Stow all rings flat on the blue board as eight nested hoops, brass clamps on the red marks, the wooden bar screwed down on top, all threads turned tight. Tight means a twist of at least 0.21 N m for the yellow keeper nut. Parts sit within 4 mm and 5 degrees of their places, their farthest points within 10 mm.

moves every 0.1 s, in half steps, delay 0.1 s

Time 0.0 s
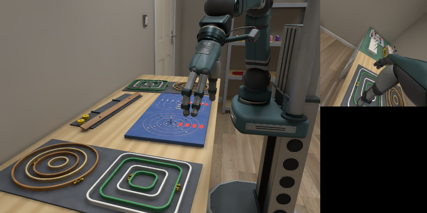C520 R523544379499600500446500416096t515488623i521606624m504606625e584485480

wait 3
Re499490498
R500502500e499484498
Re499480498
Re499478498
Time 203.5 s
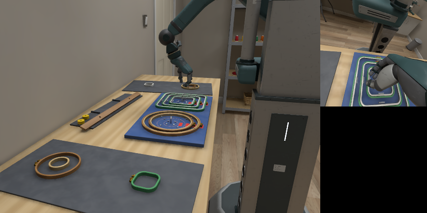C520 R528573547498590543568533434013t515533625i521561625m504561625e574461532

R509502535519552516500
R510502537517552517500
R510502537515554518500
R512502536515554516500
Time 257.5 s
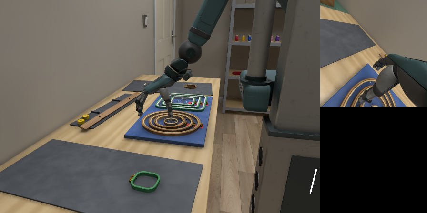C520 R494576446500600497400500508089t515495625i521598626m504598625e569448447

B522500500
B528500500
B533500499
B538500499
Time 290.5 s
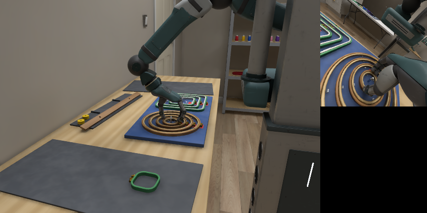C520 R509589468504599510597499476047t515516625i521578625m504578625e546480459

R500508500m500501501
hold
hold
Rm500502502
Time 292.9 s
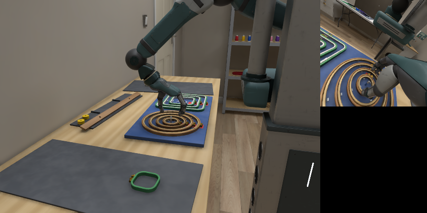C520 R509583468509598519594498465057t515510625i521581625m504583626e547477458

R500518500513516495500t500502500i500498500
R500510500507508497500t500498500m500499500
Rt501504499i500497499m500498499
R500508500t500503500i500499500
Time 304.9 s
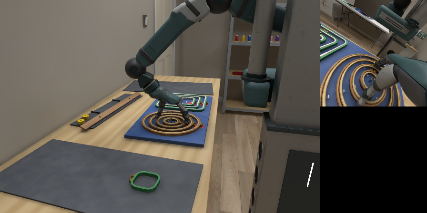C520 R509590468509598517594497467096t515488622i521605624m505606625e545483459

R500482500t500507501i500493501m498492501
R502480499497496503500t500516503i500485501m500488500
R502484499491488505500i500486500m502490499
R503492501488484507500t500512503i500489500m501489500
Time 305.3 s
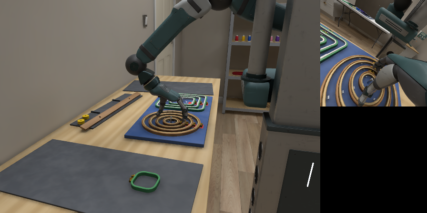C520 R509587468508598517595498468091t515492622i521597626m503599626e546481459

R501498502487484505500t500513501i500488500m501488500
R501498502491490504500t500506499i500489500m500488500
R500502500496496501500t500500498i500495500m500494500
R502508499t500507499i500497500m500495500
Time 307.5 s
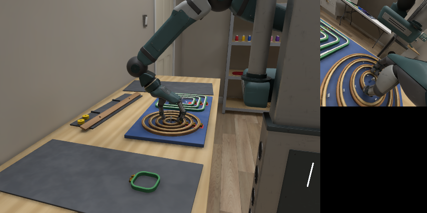C520 R510589468507599515595498470045t515515624i521575625m504576624e545482459

hold
hold
R499500498i500501500m499502501
R499490498t500499500i500504500m499504501
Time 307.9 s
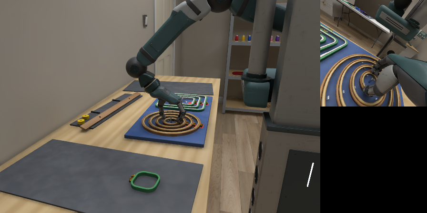C520 R510589468508598517594498467045t515515624i521574625m505575624e545482459

R499472498499498503500t500498500i500506500m499505501
R499454498497496503500t500495500i500507500m500507500
R502448499493492505500t500490500i500511500m500510500
R501448502489488504500t500492500
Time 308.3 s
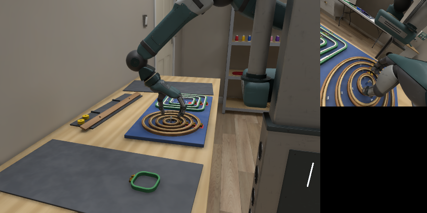C520 R509582468506599516595499469055t515512624i521582625m504582625e547478458

R501460502491490504500
R501476502494494502500
R500488500
hold
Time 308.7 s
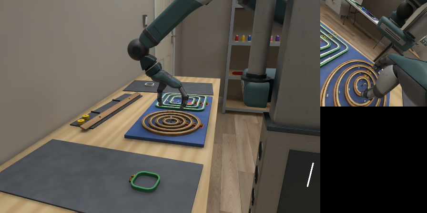C520 R509575468503599511597500475068t515505624i521589625m504588625e551471458

R502500499500500500500
hold
hold
hold
R500496500
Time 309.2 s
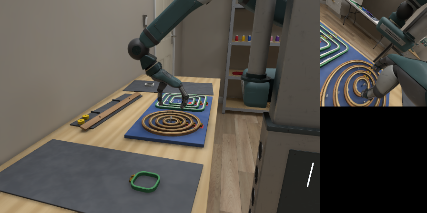C520 R510575468503599511597500476068t515505624i521589625m504588625e551471458

R500492500
R500490500
R500492500
R494496500506506504500
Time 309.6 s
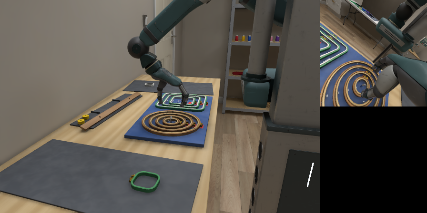C520 R510573468503599511597500476068t515505624i521589625m504588625e552470458

R487498501512514508500
R478500504520524512500
R470502505525536516500
R464504507529542519500
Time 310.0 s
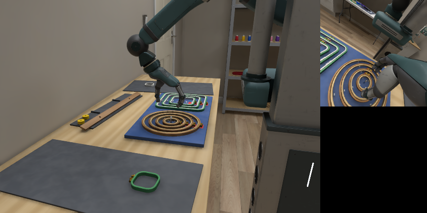C520 R506573469498598521592510463068t515505624i521589625m504588625e552470458

R464502506528546521500
R464502507525546520500
R462502508523546521500
R463502510521548522500
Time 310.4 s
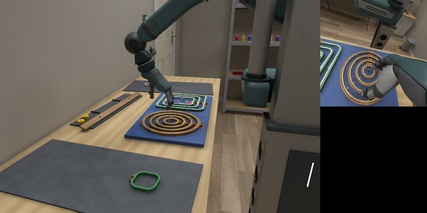C520 R499573471495592539576530441068t515505624i521589625m504588625e552470458

R463502510519550521500
R463500510517550521500
R461500511514550520500
R461500511512550521500
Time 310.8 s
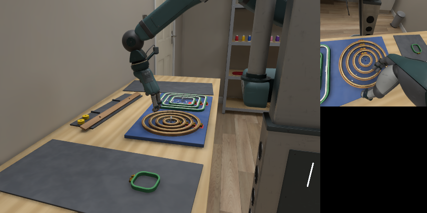C520 R491574473498584554544549425068t515505624i521589625m504588625e551471458

R464502512511550522500
R464502512509552522500
R464500512506552521500
R462500513504552522500
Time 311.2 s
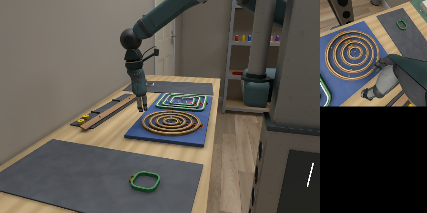C520 R482574476509580559500560420068t515505624i521589625m504588625e551472459

R463500514504552522500
R465502514502552523500
R465502514500552523500
R465502514498552522500
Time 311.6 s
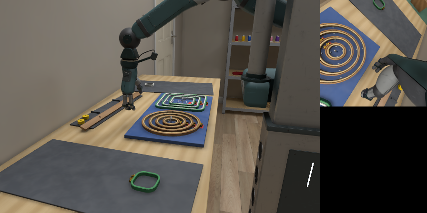C520 R474574479519581555460558429068t515505624i521589625m504588625e550473461

R465502516496552523500
R465502516494550524500
R465502516492550524500
R465502516490550525500
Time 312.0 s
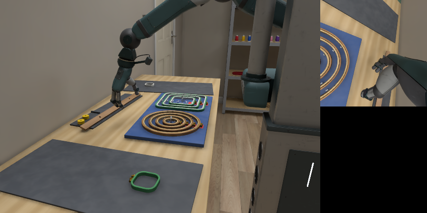C520 R466575481524587544427546449068t515505624i521589625m504588625e550474463

R465500516490550523500
R468500517488550524500
R468500517487548527500
R468502517485548527500
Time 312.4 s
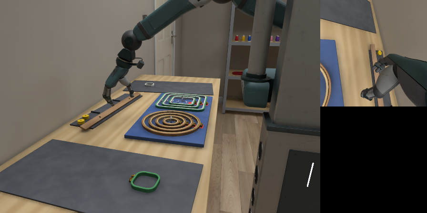C520 R459575484522594527407528477068t515505624i521589625m504588625e550475465

R470502516482548526500
R470500518482546526500
R472500517482542526500
R479502512485532521500
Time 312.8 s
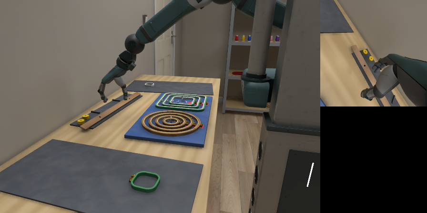C520 R452576487511599510401511506068t515505624i521589625m504588625e550475467

R486502508489522515500
R491500505495510508500
hold
hold
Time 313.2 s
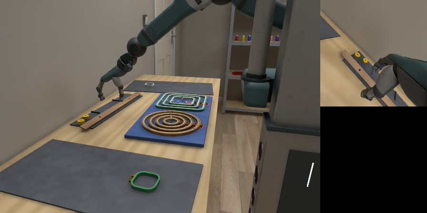C520 R448576488500600500403500523068t515505624i521589625m504588625e550476468

R502500499500500500500
hold
B504500500
B510500500
B518500501
B526500502
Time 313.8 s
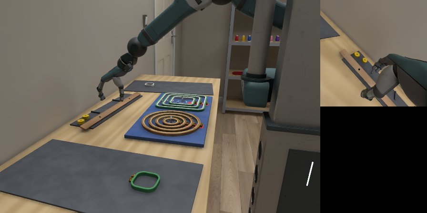C520 R449576490500600500403500523068t515505624i521589625m504588625e550476470

B534500502
B540500503
B546500503
B551500504
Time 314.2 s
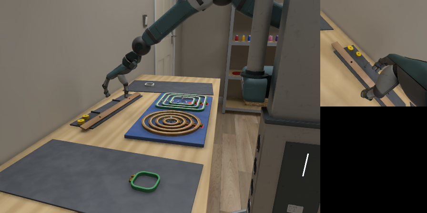C520 R452576500500600500402500522068t515505624i521589625m504588625e554476483

B556500504
B561500505
R501498502 B565500505
B569500505
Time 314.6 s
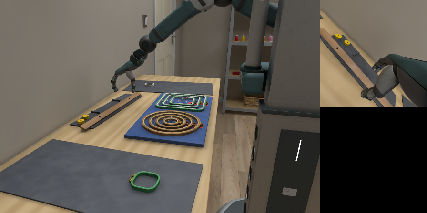C520 R457576520500600500402500521068t515505624i521589625m504588625e560476505

B571501505
B571501505
B573500504
B573500503
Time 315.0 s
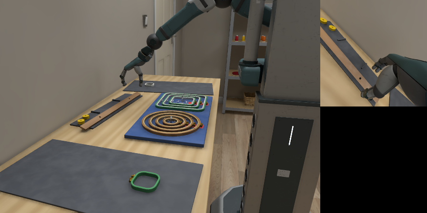C520 R464576550500600500402500519068t515505624i521589625m504588625e567476533

B572500505
B570500505
B567500505
B564500505
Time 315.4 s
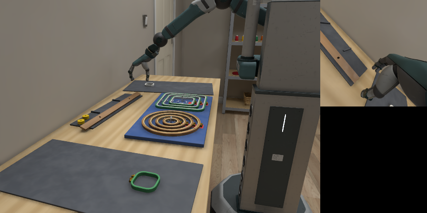C520 R471576578500600500402500518068t515505624i521589625m504588625e574476563

B559500504
B555500504
B550500504
B544500503
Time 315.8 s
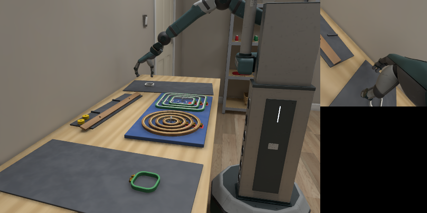C520 R477576602500600500401500517068t515505624i521589625m504588625e579476587

B538500503
B531500503
B524500502
B516500501
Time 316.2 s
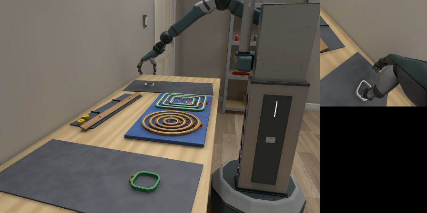C520 R480576616500600500401500516068t515505624i521589625m504588625e582476603

B508500500
hold
hold
hold
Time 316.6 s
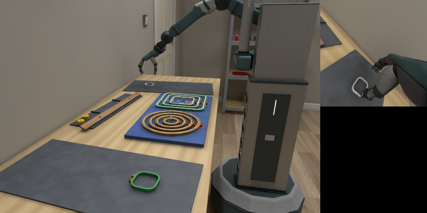C520 R481576620500600500401500516068t515505624i521589625m504588625e583476607

hold
B500500500
hold
hold
hold
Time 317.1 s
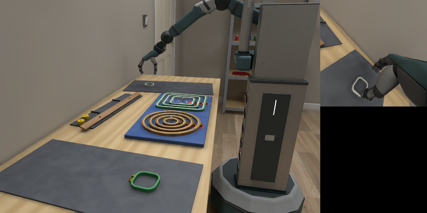C520 R481576620500600500401500516068t515505624i521589625m504588625e583476607

hold
hold
R501498497
hold
R499500498
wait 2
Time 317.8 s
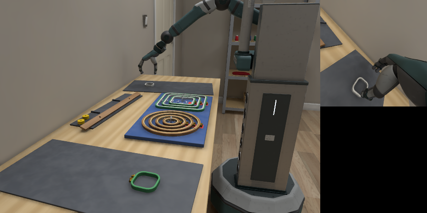C520 R481576620500600500401500516068t515505624i521589625m504588625e583476607

R503512501
R504530505
R504554509500502500500
R502566510
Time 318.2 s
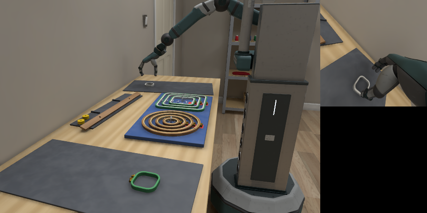C520 R481580620500600500401500516068t515505624i521589625m504588625e582478607

R503564507
R503550503
R502536499
R500522500
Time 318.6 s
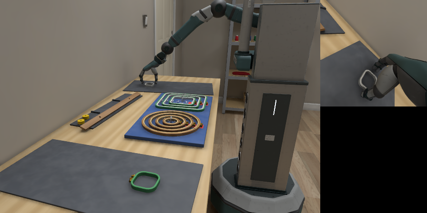C520 R481593622500600500401500517068t515505624i521589625m504588625e579485608

R500510500
hold
Rt500507500i500494500m500495500
hold
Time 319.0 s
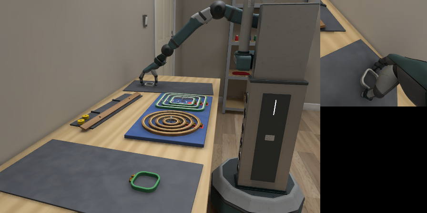C520 R481595622500600500401500517068t515505624i521589625m504588625e578487608

Ri500494500m500495500
Rt500505500i500495500m500495500
Ri500495500m500495500
Rt500499500i500495500m500495500
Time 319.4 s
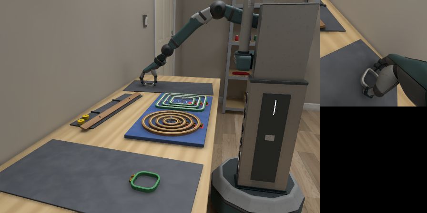C520 R481595622500600500401500517054t515512624i521581625m504582625e578487608

Rt500503500i500498500m499500500
Rt500510499i500496500m500499500
Rt501517498i500493499m500498499
Rt501517498i500491499m500496499
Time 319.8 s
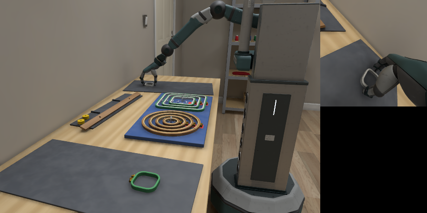C520 R481595622500600500401500517053t515512624i521580625m504581625e578487608

Rt501517498i500489499m500494499
Rm500493499
R502498499
R502490499m500494499
R500476500
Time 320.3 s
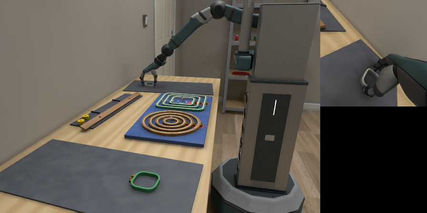C520 R481594622500600500401500517051t515514624i521580625m504580625e578487608

R500460500
R502450499
R504438500
R510434498
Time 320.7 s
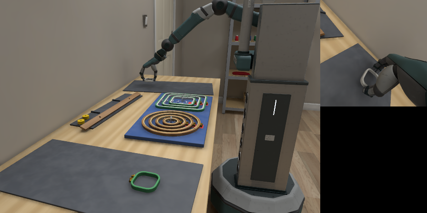C520 R482585622500600500401500517051t515514624i521580625m504580625e580482608

R526448496
R545468493
R570486488
R590494484
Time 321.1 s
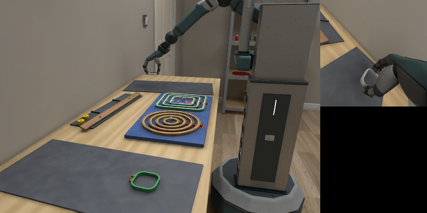C520 R487576621500600500401500517051t515514624i521580625m504580625e586471607

R600496483
R603498484499502498500
R603498484
R603498484
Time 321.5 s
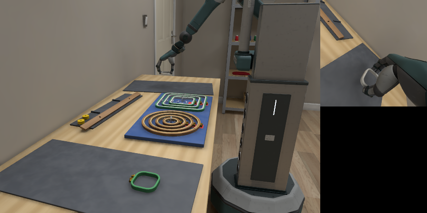C520 R510575617500600500402500518051t515514624i521580625m504580625e596458606

R603498484
R602498482
R599498483499502498500
R589500485
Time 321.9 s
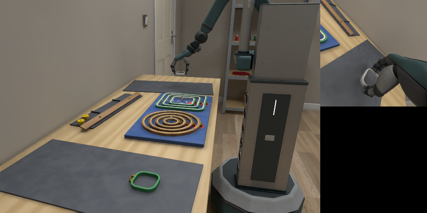C520 R532575614500600500402500518051t515514624i521580625m504580625e607449604

R565500490
R538500494
R518500497
hold
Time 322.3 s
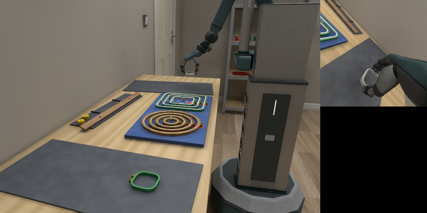C520 R544575612500600500402500519051t515514624i521580625m504580625e613444603

hold
R500500500
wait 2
B498500500
B491500499
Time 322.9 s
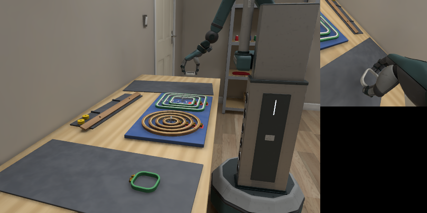C520 R545575612501600500402501519051t515514624i521580625m504580625e614444603

B480500498
B469500496
B459500494
B451500493
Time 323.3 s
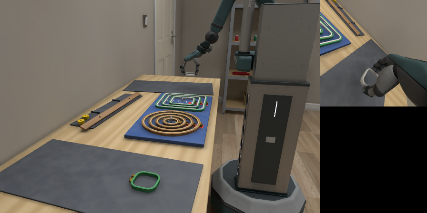C520 R544575607501600500402501519051t515514624i521580625m504580625e612444596

B444500492
B438501492
B434501491
B432501492
